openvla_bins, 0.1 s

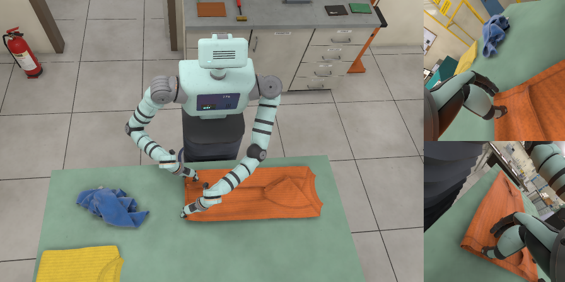R -112 184 1538, -5 49 87, 98 17 -3, 31, tips 13 18 105, 18 62 105, 3 61 105. L -104 340 1450, -6 49 87, 94 -28 22, 32, tips 12 -17 104, 17 -62 105, 3 -61 105. Base. Camera 2289, 6 -49 -87

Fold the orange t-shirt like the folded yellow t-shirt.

129 129 130 128 128 128 105 128 128 128 128 129 128 128 129 128 129 128 130 128 128 128 106 128 128 128 128 128 128 128 128 128 128 128 128
